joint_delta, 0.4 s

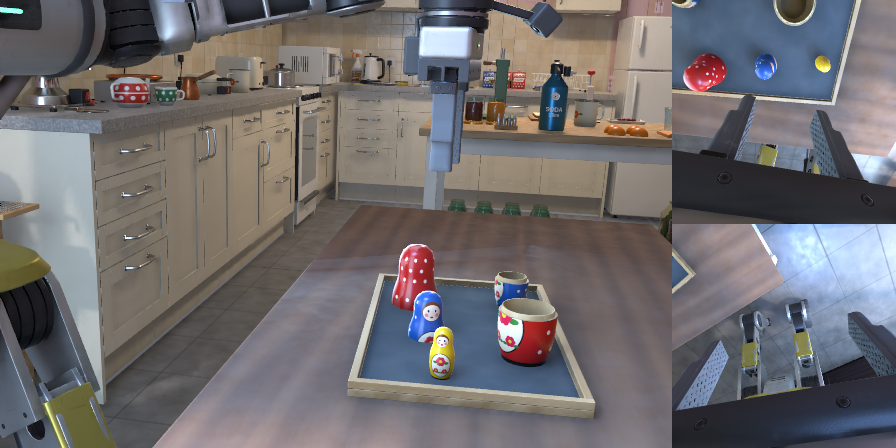R joints 131 32 -101 98 -54 97 -115, 387 -113 1149, 0 0 -100, 0 -100 0, 110. L joints 109 48 -100 94 -77 93 -122, 469 240 1014, 0 0 -100, 22 -97 0, 51. Torso joints 386. Base. Camera 714 -420 1104, -47 85 -23, 87 49 3

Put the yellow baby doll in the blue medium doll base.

L441439461474467414855489
